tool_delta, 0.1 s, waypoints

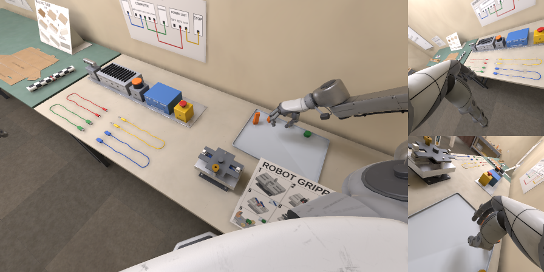R 354 618 514, -1 100 -1, -94 0 35, 39, tips 14 23 134, 26 79 135, 7 79 135, -11 44 71. L -507 357 206, 0 100 0, 30 0 -95, 104, tips 9 10 133, 25 -112 135, 6 -113 135, -11 -113 131. Base. Camera 730, 0 81 59, 100 0 0

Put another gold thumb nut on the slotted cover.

R427456531500498532501t500500500m500500500r500500499 L500500500500500500500 B499500500
